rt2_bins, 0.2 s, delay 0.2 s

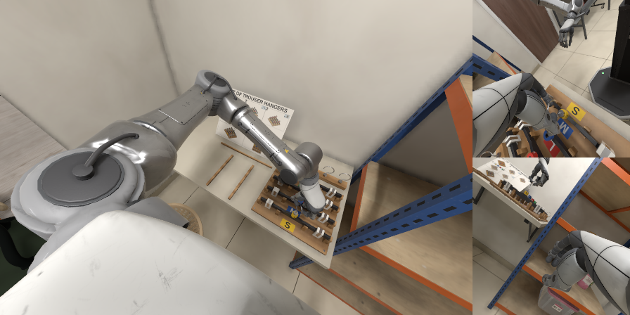R 98 -330 811, 49 5 -87, 87 7 50, 26, tips 15 30 134, 25 71 135, 6 72 136, -11 72 131. L 445 -31 1000, 7 15 -99, 35 92 17, 6, tips 17 -34 122, 18 -67 124, 7 -47 80, -11 -43 71. Base. Head 33 51. Camera 118 40 1593, 53 35 -78, 55 -84 0

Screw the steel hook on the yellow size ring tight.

0 128 128 128 128 128 128 192 128 128 128 128 128 128 128 128 128 128 128 128 127 127 128 127 129 38 241 128 128 128 128 128 128 128 128 128 128 128 128 128 128 128 128 128
